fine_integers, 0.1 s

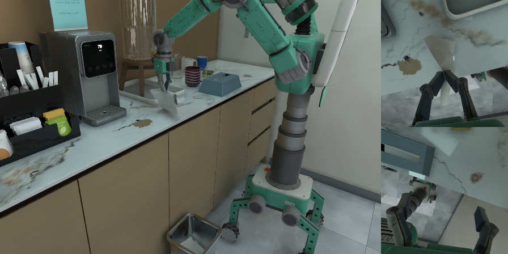R 374 -275 1139, 0 0 -100, 0 -100 0, 116. L 513 445 969, -1 0 -100, -20 -98 0, 3. Camera -145 1433 1334, 43 -80 -42, -88 -48 2
37414,-27486,113852,-31413,1,18,11600,51305,44530,96940,31222,-3094,-115,261

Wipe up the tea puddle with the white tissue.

37433,-27443,113851,-31422,0,13,11600,51947,47828,93976,31344,-2279,-27,15
